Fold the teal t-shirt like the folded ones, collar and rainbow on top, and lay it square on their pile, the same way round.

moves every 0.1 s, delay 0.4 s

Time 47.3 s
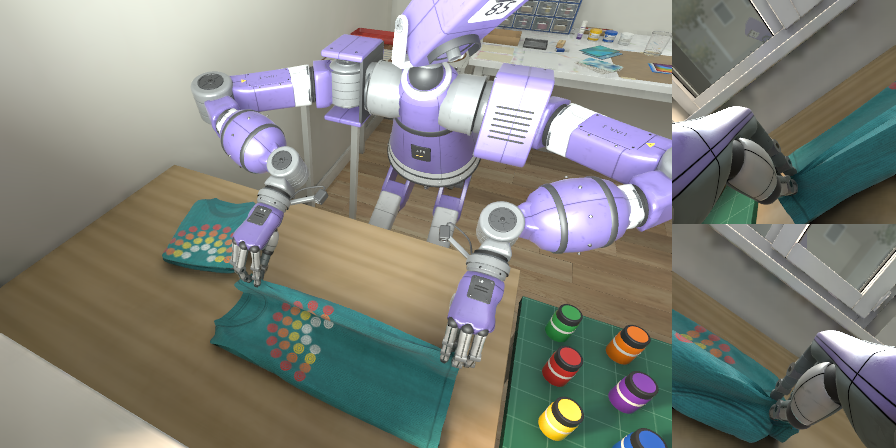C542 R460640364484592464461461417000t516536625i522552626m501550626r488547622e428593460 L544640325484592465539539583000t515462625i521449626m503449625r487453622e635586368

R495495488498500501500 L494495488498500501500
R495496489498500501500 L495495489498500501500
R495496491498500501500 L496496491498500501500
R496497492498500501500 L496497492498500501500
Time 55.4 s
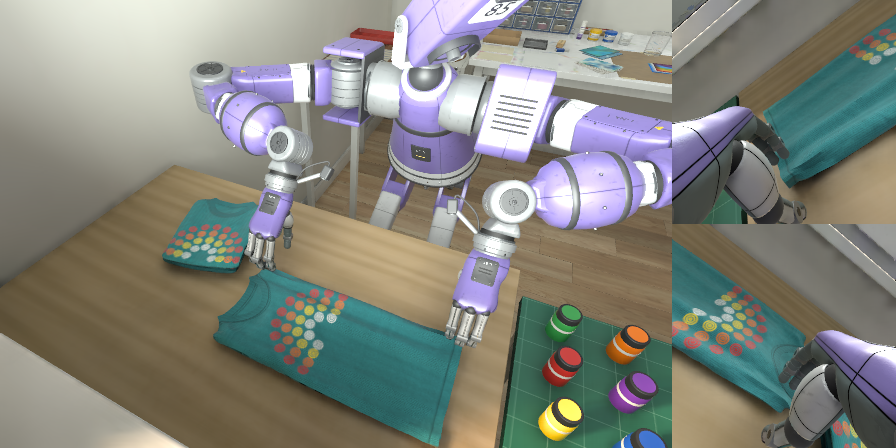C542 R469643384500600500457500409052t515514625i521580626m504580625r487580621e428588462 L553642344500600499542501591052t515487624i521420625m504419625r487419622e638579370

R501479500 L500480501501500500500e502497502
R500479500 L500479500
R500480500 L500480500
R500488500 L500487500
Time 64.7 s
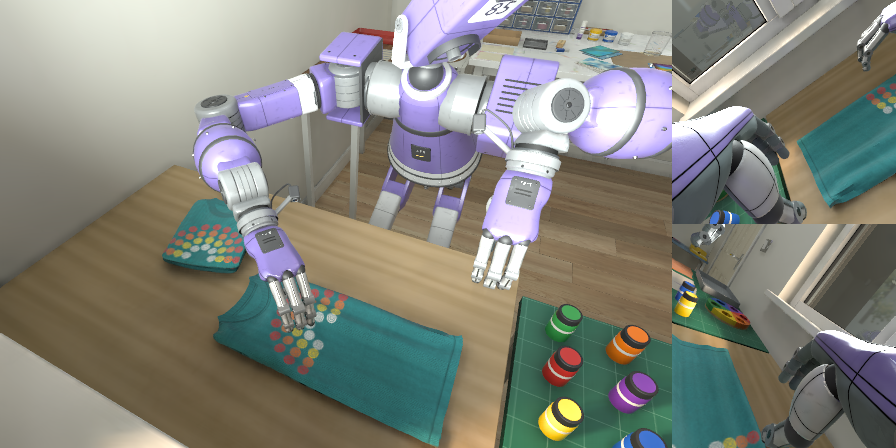C542 R484626337520590461541456420052t515514625i521580626m504580625r487581621e434599443 L555604343500600499541501591052t515487624i521420625m504419625r487419622e640566376

L517490493500492505500e512502511
L519490493500491505500e514503512
L521490493500490506500e514505513
L522490492501489507500e514507513
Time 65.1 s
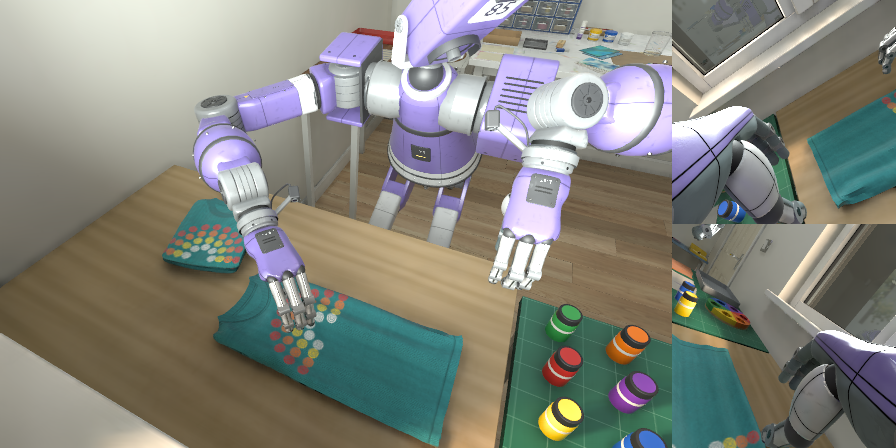C542 R484626337520590461541456420052t515514625i521580626m504580625r487581621e434599443 L560601341495600499532503595052t515487624i521420625m504419625r487419622e644567380

L522490493501489509500e515510514
L523490494501489510500e516513515
L522491495502490511500e514514514
L521492495503490512500e514518513
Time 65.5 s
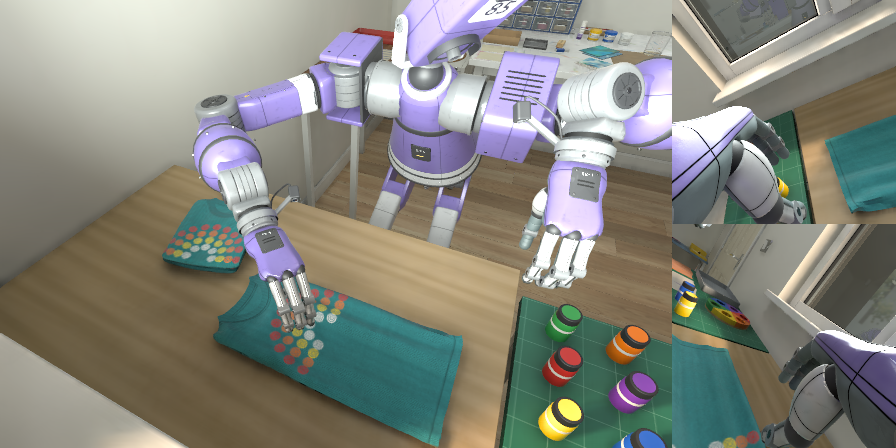C542 R484626337520590461541456420052t515514625i521580626m504580625r487581621e434599443 L568597338487599498520504598052t515487624i521420625m504419625r487419622e649568384

L519493496503490513500e512521511
L516495497504491514500e510524509
L512496497504492516500
L508497498505494516500
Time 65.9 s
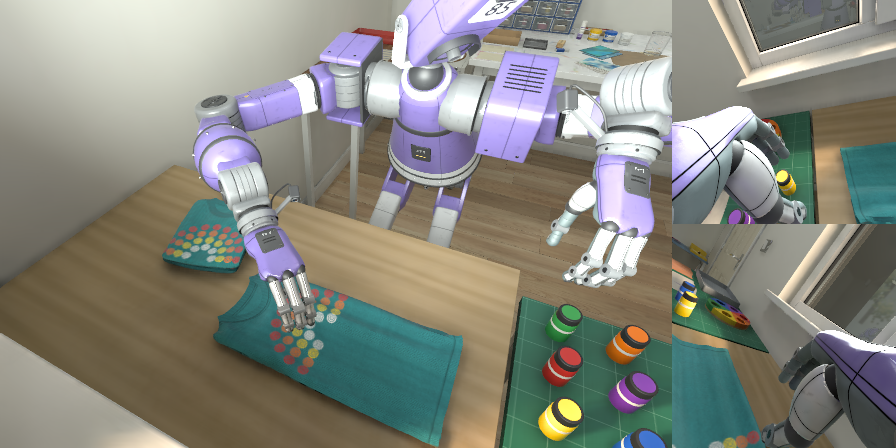C542 R484626337520590461541456420052t515514625i521580626m504580625r487581621e434599443 L577593336471596497503504600052t515487624i521420625m504419625r487419622e655574390

Re500500500 L503500498506495516500e501528499
L498505498508496515500e497530495
L491512499510497512500e493529490
R500500500 L485519500512498510500e489526487
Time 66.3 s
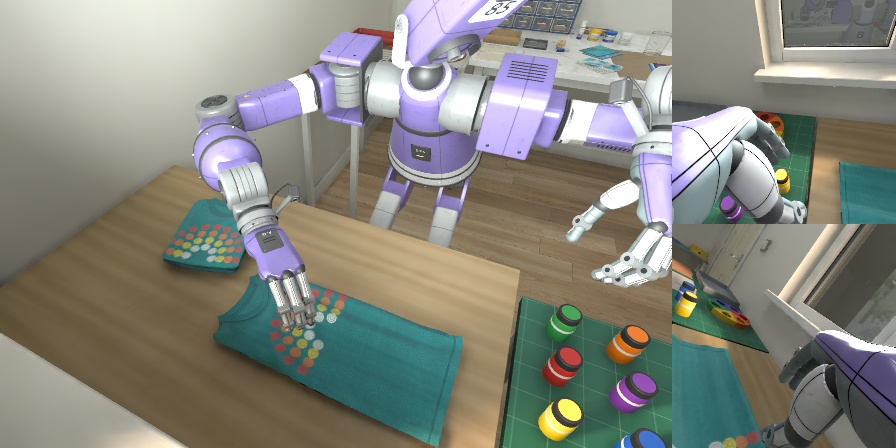C542 R484626337520590461541456420052t515514625i521580626m504580625r487581621e434599443 L582590334450587498490497599052t515487624i521420625m504419625r487419622e660584394

L479520501512500507500e487522485
L473521503512502505500e482520481
L467519505512504504500e479517478
L462516508511505502500
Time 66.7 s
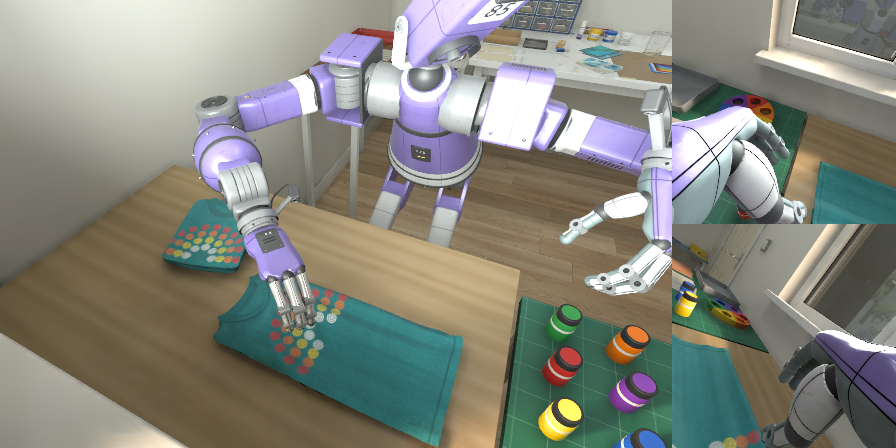C542 R484626337520590461541456420052t515514625i521580626m504580625r487581621e434599443 L578595334432573507487479597052t515487624i521420625m504419625r487419622e657600391

L459513511510506500500e473508474
L457509513508506499500e471502474
L457507515507507497500e470497474
L459506517505507494500e469492475
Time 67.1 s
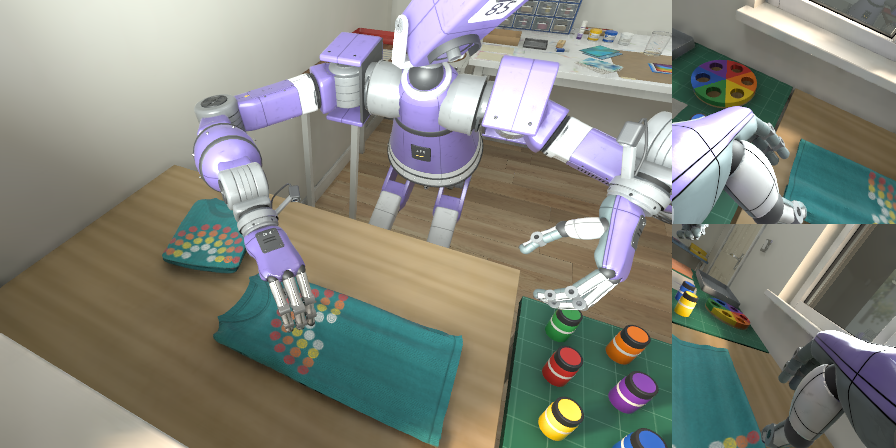C542 R484626337520590461541456420052t515514625i521580626m504580625r487581621e434599443 L567602336428567521492463593052t515487624i521420625m504419625r487419622e651606384

L461505519503507492500e468486476
L463503519501507491500e468481478
L468503518499506489500e470478481
L472502517498504488500e469474483
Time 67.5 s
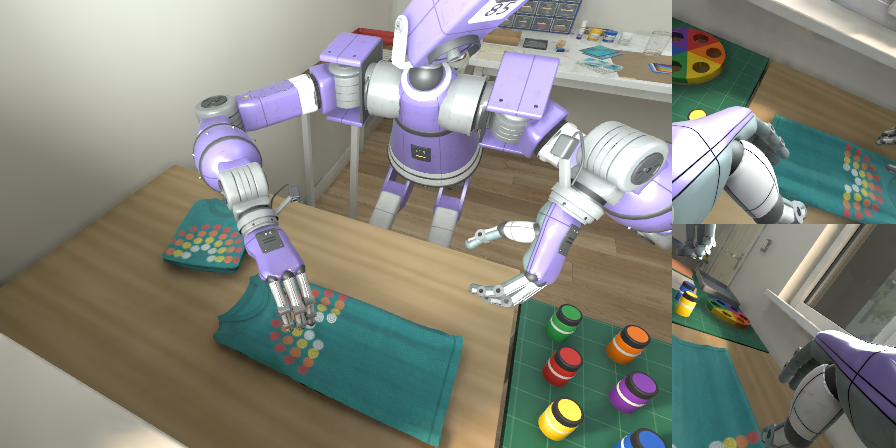C542 R484626337520590461541456420052t515514625i521580626m504580625r487581621e434599443 L546606344435567537500452588052t515487624i521420625m504419625r487419622e635606370

L477502516496503488500e472471487
L481503514495502487500e474469490
L485502511493501486500e476466493
L489502507492500487500e477467496
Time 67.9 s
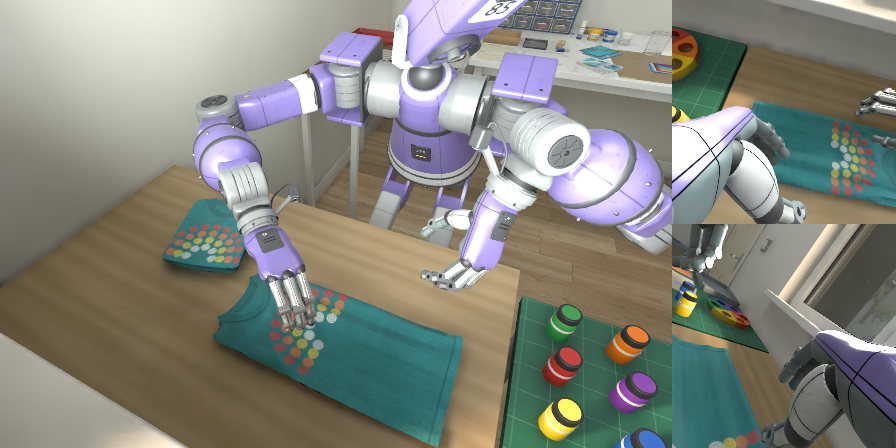C542 R484626337520590461541456420052t515514625i521580626m504580625r487581621e434599443 L534607351448575542500452588052t515487624i521420625m504419625r487419622e625600363

L493501504492499488500e480469498
L497500502491498487500e480468501
L500499500490497488500e485469503
L501498498490497490500e486471505
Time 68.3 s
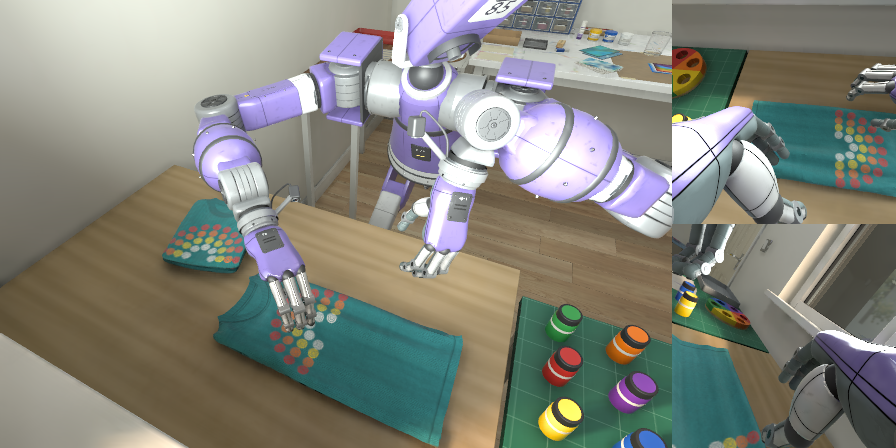C542 R484626337520590461541456420052t515514625i521580626m504580625r487581621e434599443 L527609356465587536493460591052t515487624i521420625m504419625r487419622e613586358

L503497496491497490500e488475505
L504496495491496491500e489477506
L504496495492496492500e491477507
L505496495493496493500e492480507
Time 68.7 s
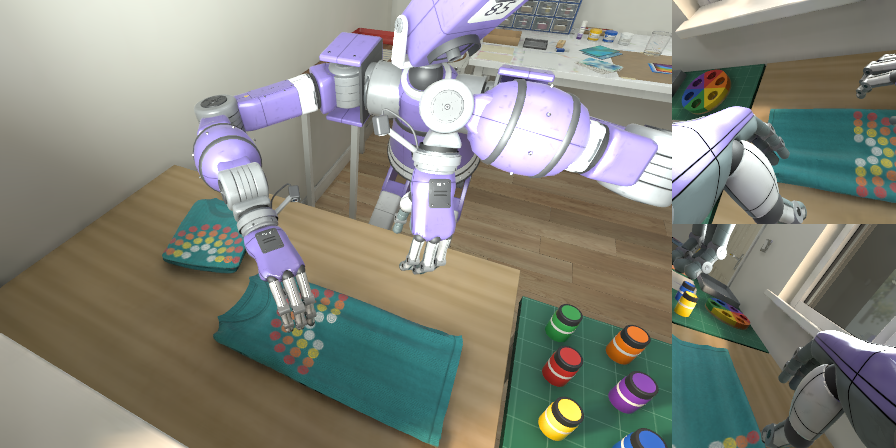C542 R484626337520590461541456420052t515514625i521580626m504580625r487581621e434599443 L526609356483596520483477596052t515487624i521420625m504419625r487419622e604570359

L505495495493496495500e495484506
L505496495494497496500e495488505
L504497496496498496500e497491504
L503498497497498497500e497493503
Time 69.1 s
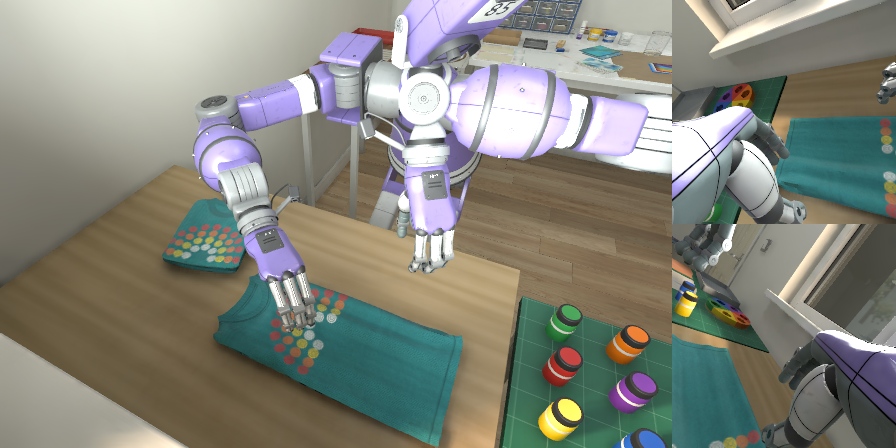C542 R484626337520590461541456420052t515514625i521580626m504580625r487581621e434599443 L529607353494600508475491596052t515487624i521420625m504419625r487419622e600560361

L501499499
hold
hold
R501500498502498501500 L497502501499499500500
